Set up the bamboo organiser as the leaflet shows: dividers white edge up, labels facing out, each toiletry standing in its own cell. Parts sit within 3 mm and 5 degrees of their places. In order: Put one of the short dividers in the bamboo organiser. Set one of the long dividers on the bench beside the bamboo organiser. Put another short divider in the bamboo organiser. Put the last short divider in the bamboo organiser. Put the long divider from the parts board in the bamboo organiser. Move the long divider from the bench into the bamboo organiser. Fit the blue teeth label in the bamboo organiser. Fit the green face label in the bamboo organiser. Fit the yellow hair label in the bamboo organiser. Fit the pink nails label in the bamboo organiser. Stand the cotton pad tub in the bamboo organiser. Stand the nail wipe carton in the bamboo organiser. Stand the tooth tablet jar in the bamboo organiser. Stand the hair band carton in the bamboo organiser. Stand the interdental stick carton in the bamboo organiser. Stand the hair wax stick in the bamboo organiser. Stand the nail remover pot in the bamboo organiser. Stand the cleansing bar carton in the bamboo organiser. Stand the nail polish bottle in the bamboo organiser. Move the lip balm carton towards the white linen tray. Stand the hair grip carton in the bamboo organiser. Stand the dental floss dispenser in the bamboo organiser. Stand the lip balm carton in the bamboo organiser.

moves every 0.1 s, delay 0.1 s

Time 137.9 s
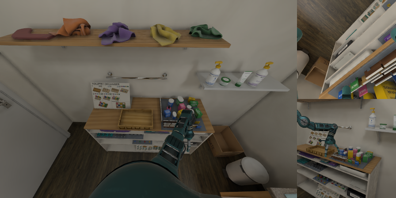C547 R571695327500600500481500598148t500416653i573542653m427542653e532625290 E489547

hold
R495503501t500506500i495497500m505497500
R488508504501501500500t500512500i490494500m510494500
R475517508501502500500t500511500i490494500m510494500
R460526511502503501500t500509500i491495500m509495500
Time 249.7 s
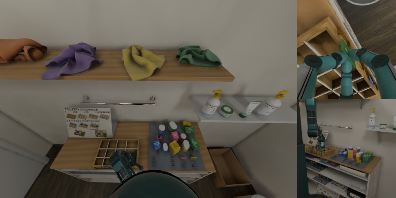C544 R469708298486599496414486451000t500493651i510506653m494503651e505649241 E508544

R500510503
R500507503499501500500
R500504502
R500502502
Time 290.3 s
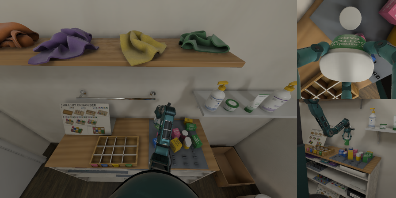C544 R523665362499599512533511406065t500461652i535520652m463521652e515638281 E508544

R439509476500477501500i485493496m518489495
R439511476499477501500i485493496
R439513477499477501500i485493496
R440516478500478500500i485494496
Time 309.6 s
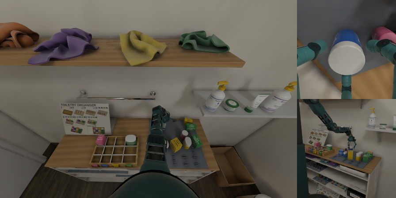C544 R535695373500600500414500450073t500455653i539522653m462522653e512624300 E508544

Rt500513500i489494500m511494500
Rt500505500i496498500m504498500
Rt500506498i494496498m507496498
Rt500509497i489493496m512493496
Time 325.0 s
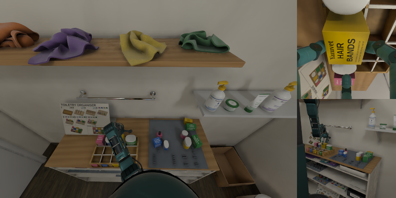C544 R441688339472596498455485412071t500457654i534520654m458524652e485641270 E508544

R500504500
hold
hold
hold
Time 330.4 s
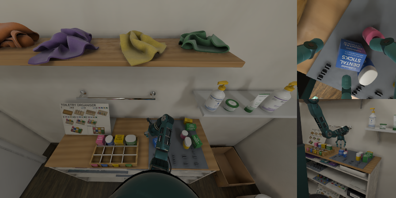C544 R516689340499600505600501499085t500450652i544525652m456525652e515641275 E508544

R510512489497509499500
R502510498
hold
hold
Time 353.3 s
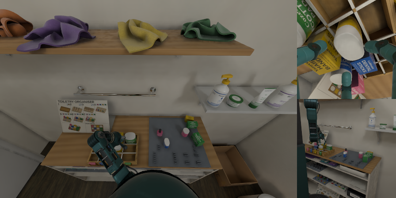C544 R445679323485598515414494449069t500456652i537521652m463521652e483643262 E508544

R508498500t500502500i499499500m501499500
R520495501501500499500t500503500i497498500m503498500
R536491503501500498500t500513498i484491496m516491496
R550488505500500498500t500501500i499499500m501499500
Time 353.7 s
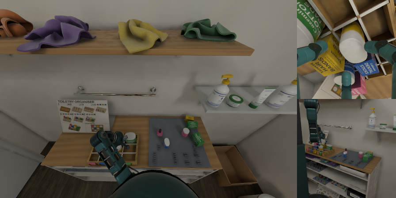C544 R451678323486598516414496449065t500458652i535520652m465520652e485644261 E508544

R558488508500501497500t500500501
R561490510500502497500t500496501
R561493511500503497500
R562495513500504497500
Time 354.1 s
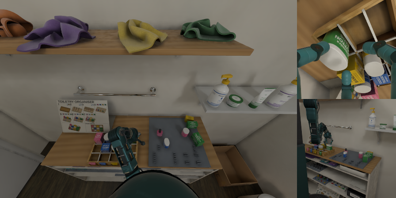C544 R476673327489598516413498451062t500460653i534519652m466519652e494646259 E508544

R561497514499504497500
R561498515499504497500
R561499516499505497500
R562500516499505497500
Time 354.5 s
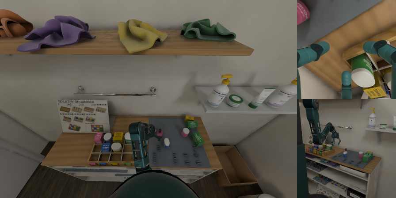C544 R500671332493599515411500455063t500460653i534520652m466520652e501647260 E508544

R562500517500505497500
R561500517500505497500
R561501517499505497500
R561502518499505497500
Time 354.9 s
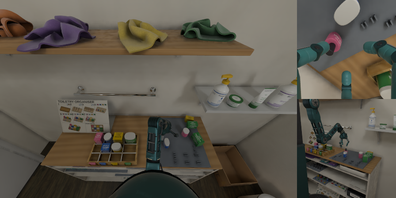C544 R530671340497599513407502463063t500460653i534520652m466520652e507645266 E508544

R561503518500505497500
R561503518500506497500
R561504518499506497500
R560505518499505497500
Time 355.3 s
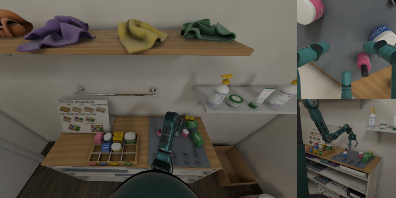C544 R557673347502599512405505470063t500460653i534520652m466520652e517640276 E508544

R556508517500505497500
R548511515500504497500
R530515510501503498500
R512515505
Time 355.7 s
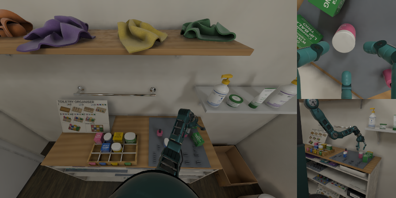C544 R580677353505599510403507476063t500460653i534520652m466520652e528632285 E508544

R501510502
R499503501500500499500
hold
hold
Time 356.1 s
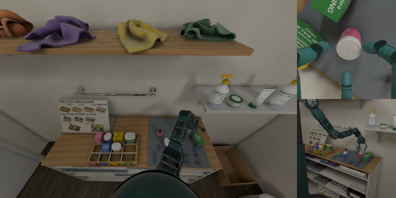C544 R581680354506599510403508477063t500460653i534520652m466520652e530631286 E508544

hold
R499505500
R499510500
R499517500
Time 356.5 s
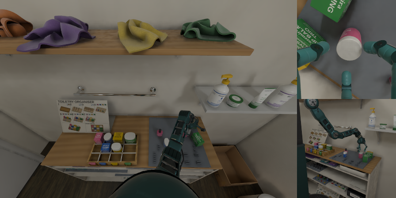C544 R581682354506599510403508477063t500460653i534520652m466520652e529631286 E508544

R499520500
R500518500
R500513500
R500506500
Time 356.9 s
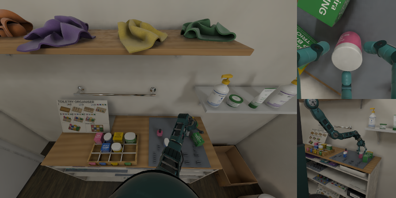C544 R581690354506599510403508477063t500460653i534520652m466520652e529632286 E508544

hold
hold
Rt500506500i496497500m504497500
Rt500511500i491495500m509495500
Rt500512500i490494500m510494500
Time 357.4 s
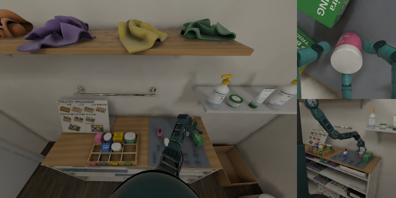C544 R581690354506599510403508477058t500463653i533519652m467519652e529632286 E508544

Rt500502500i498499500m502499500
Rt500504498i493496498m505497498
Rt500509496i487493495m511493495
Rt500513495i484491493m515491494
hold
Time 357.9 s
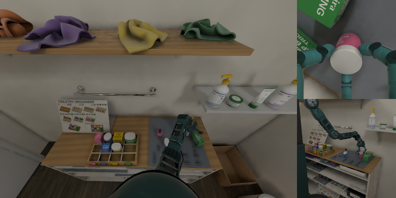C544 R581690354506599510403508477045t500469652i527516652m474515652e529632286 E508544

R500498500m513492495
R500494500
R497486499
R492477498500499500500
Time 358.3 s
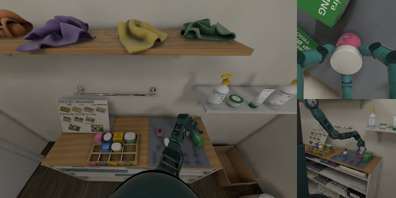C544 R581689354506599510403508477045t500470652i527516652m474515651e529632286 E508544

R478472495500496500500
R461473490500494500500
R448477487500492500500
R441480485500491500500
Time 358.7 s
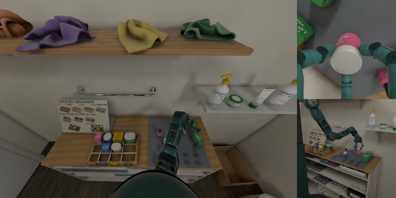C544 R569677351506599511405509471044t500470652i527516652m474515651e524636282 E508544

R438482485500491501500
R437484485499491501500
R437486486499491501500
R437487486500490501500
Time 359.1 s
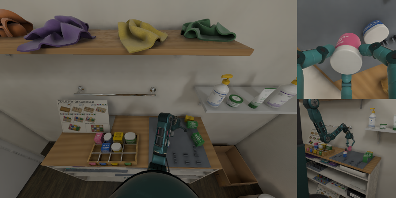C544 R545670346505599512409509460044t500470652i527516652m474515651e513642273 E508544

R436489486500490501500
R436490487500491500500
R436491488500492500500
R435492488499491501500
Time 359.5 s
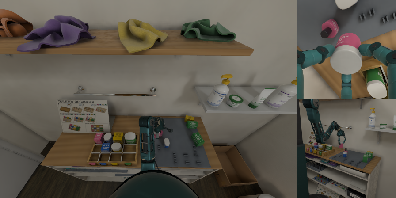C544 R514665339503599514416510446044t500470652i527516652m474515651e504645267 E508544

R435493488499491501500
R435494488500492501500
R435495489500492501500
R435497489500492500500
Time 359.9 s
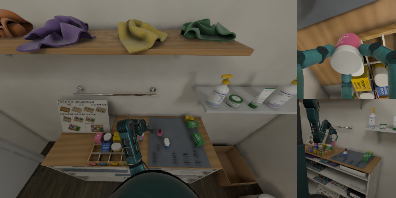C544 R486662334501599514424510436044t500470652i527516652m474515651e495645265 E508544

R435499489500493500500t500511496i486490494m513492495
R434500489500494501500i486490494m513492495
R435501489500494501500i486490494m513492495
R436502489500495500500i486490494m513492495
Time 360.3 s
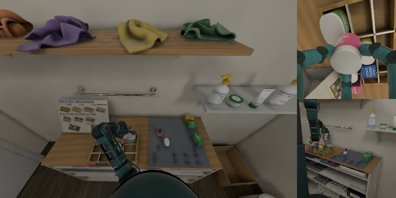C544 R457662329500599515431511428044t500470652i527516652m474515651e484642266 E508544

R436504489500497500500i486490494m513492495
R435507489499498501500i486490494m513492495
R438510490499500501500i486490494m513491495
R442512491499502501500i486490494m513491495
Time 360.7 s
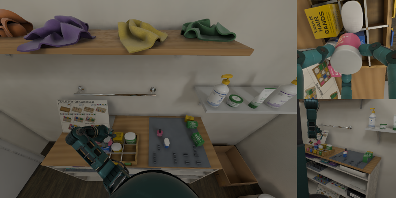C544 R429664324500599514434511425044t500470652i527516652m474515651e469636267 E508544

R450516494499504502500i486490494m513491495
R461520497499504502500i486490494m513491495
R475521499499503501500i486490494m512491495
R489520500i486490494m512491495
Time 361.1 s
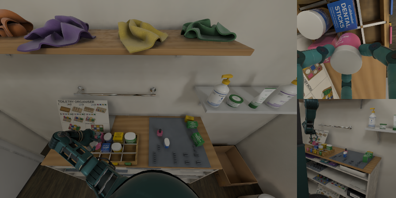C544 R409672321500599513430509429044t500470652i527516652m474515652e455626269 E508544

R498515501500501501500i486490494m512491495
Ri486490494m512491495
Ri486490494m512491495
R500500500i486490494m512491495
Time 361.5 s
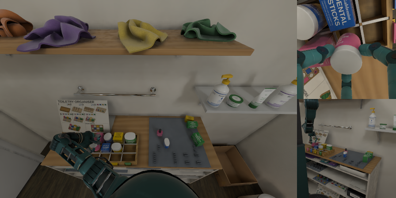C544 R407677322500599512429509430044t500470652i527516652m474515652e452624270 E508544

R500500500i486490494m512491495
Ri486490494m512491495
Ri486489494m512491495
Ri486489494m512491495
R500500500t500510497i488490494m511492495
R500505500t500508497i489491495m510493496
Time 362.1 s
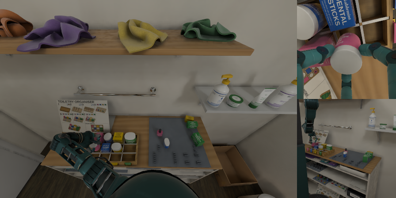C544 R408677322500599512429509430044t500470652i527516652m474515652e453625270 E508544

R499511500499500500500i490491496m508493497
R500519500t500507498i491492496m507494497
R500524501i492492496m507494497
R500522500t500506498i492492496m506494497
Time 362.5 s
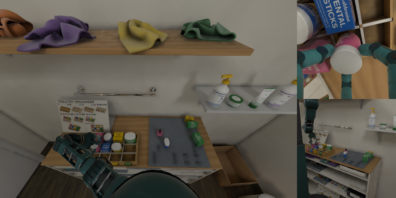C544 R407684322500599511429508430045t500469652i527516652m474515652e452624270 E508544

R500516500i493493497m506494498
R500510499i493493497m506494498
R500505500i493493497m506495498
R500501500i493493497m506494497
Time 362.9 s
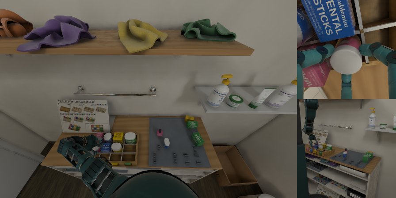C544 R407690322500599512429508430045t500469652i527516652m474515652e452623271 E508544

Ri493493497m505495497
Ri493493497m505495498
Ri493493497m505495498
Rt500505499i494493498m504495499
Rt500503499i496494498m503496499
Ri497495498m502497499
Rt500502500i497496499m501497500
Ri498496499m501497500
Ri498496500m500498500
Rt500503499i498497499m500497499
Rt500497500i502501500m499501500
Ri501501500
Rm498501500
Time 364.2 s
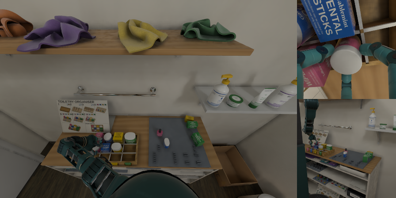C544 R407690322500599512429508430048t500468652i528516652m472516652e451623271 E508544

Ri501501500
Rt500501500m498501500
Rt500501500i502501500m498501500
Rt500499500i502501500m497502500
Rt500498500i503501500
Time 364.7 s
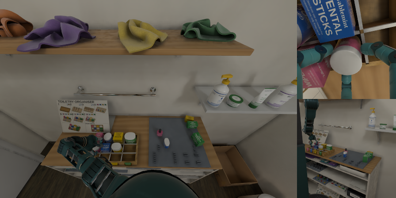C544 R407690322500599512429508430052t500467652i530517652m470517652e451623271 E508544

Rt500497500i503502500m497502500
hold
hold
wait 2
R500490500
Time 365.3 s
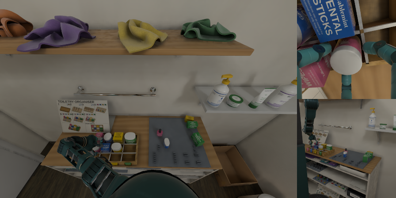C544 R407690322500599512429508430059t500463652i533519652m466519652e451623271 E508544

R500480500
R501477500
R501478499
R500486500
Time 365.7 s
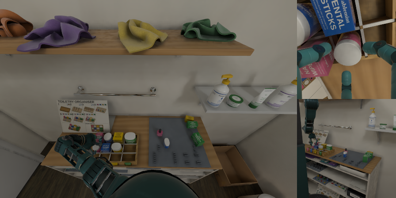C544 R407684322500599512429508430060t500463652i534519652m466519652e452624270 E508544

R500496500
hold
R500500500
R500498500t500495500i502501500m498501500
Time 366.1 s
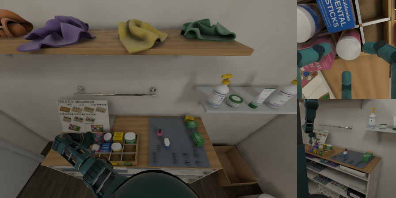C544 R407680322500599512429508430060t500463652i534519652m466519652e453624270 E508544

R501491502t500490500i507504500m493504500
R505484507501504501500t500486500i511506500m490506500
R516483523502514501500
R528486540504525502500
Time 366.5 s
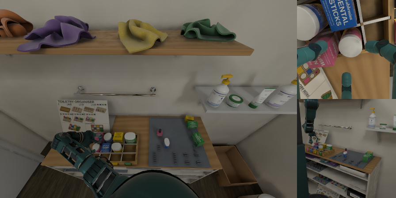C544 R408676323500599512428508431074t500454652i539522652m461522652e453624271 E508544

R536492549505532504500
R540498551506536505500
R544503549506539506500
R546507545506541507500
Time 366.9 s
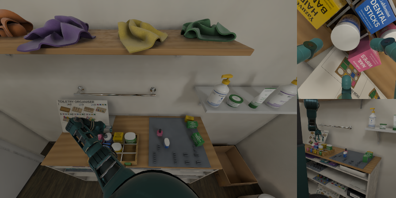C544 R423673343501598519405507471085t500449652i544526652m456525652e455618283 E508544

R549511540507544508500m499500501
R552514536508545510500
R555516531508546512500
R557516526508547513500
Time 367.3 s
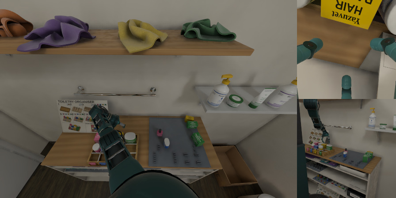C544 R444677361504596527407494536086t500449652i544526652m455526652e464611298 E508544

R559515520508548515500
R559514514507547516500
R560512509506547517500
R561509507506547518500
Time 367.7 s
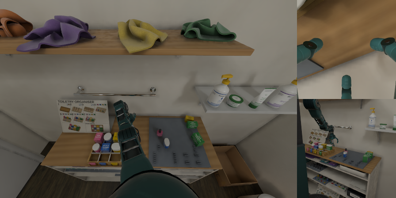C544 R470684370506594535457471585086t500449652i544526652m455526653e481616304 E508544

R561506503505546518500
R561503500504546518500
R562501497503546519500
R562499494502546519500
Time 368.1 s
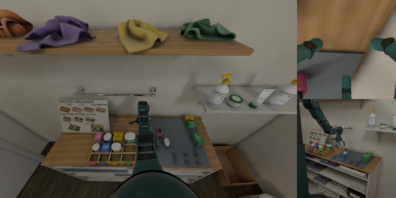C544 R496687372506592538531462587086t500449652i544526652m455526653e502625300 E508544

R561498492501546519500
R561497490501546519500
R560496487500546518500
R559495485499546518500
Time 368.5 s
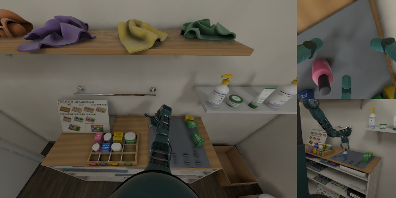C544 R524686369505593535588479542086t500449652i544526652m455526653e519630292 E508544

R559495483499547517500
R559494482498547516500
R558494480498547516500
R559494479497548515500
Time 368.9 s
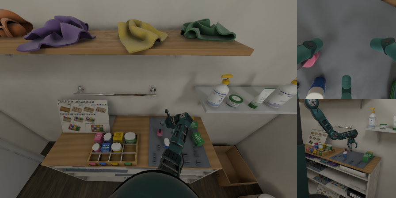C544 R550684361503595530596505473086t500449652i544526652m455526653e530633283 E508544

R559494479496548514500
R560493479495548513500
R560493478494548512500
R560494477494548511500
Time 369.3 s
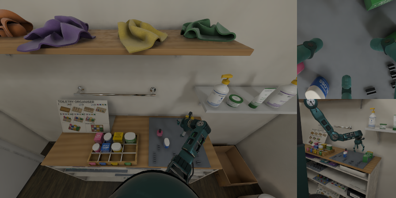C544 R576681352501597523550519416086t500449652i544526652m455526653e539633276 E508544

R558494478494546510500
R553497480493542508500
R535504487495527504500
R516510494497512501500
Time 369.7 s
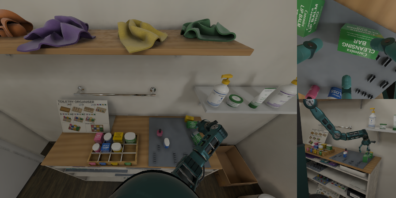C544 R598679343497599515489515402086t500449652i544526652m455526653e548629275 E508544

R504508499498504499500
hold
hold
hold
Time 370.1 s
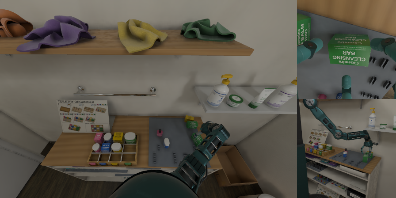C544 R605682340497599512470511405086t500449652i544526652m455526653e550627276 E508544

hold
R500505500500500500500
R499510499
R499516499
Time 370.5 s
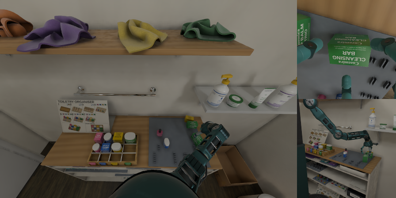C544 R605682340497599512470511405086t500449652i544526652m455526653e549627276 E508544

R500519500
R500517500
R500512500
R500506500
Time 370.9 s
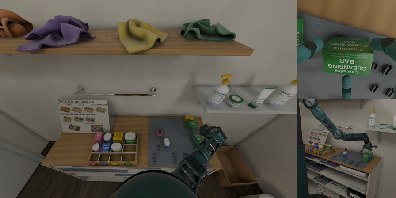C544 R605689340497599512470510405086t500449652i544526652m455526653e550627276 E508544

hold
hold
Rt500503500i497499500m502499500
Rt500508500i493496500m507496500
Rt500512500i489494500m510494500
